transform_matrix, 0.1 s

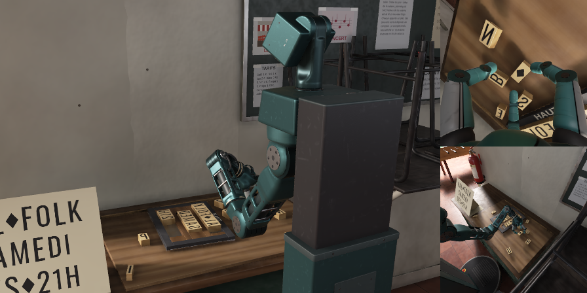R 542 -164 77, 5 -36 -93, -9 93 -36, 68, tips 0 -43 153, 37 21 152, -37 21 152. Base. Camera -847 669 765, 86 -43 -28, -45 -89 1
matrix: -0.995 -0.086 0.050 0.542 -0.098 0.929 -0.357 -0.164 -0.016 -0.360 -0.933 0.077; gripper: 0.068; thumb: 0.000 -0.043 0.153; index: 0.037 0.021 0.152; middle: -0.037 0.021 0.152
base: 0.000 0.000 0.000

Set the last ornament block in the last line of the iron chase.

matrix: -1.000 -0.010 0.007 0.542 -0.011 0.932 -0.361 -0.174 -0.003 -0.361 -0.933 0.078; middle: -0.037 0.021 0.153
